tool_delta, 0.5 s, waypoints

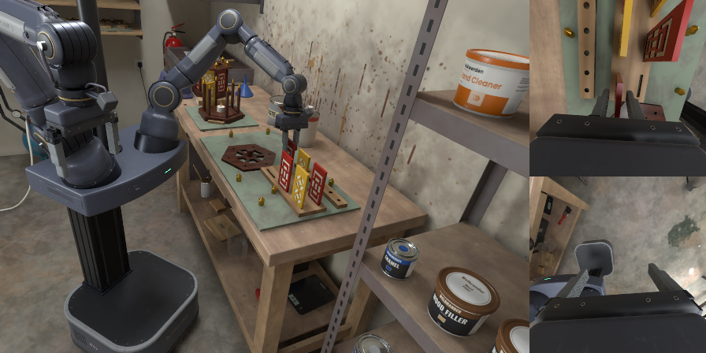R -322 359 614, 0 100 0, -46 0 -89, 110. L 145 537 1121, 5 99 -13, -91 -1 -42, 30. Base. Camera 1546, 5 51 86, 100 -10 0

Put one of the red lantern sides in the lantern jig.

R500500500500500500500 L499500500500500500470 B500500500
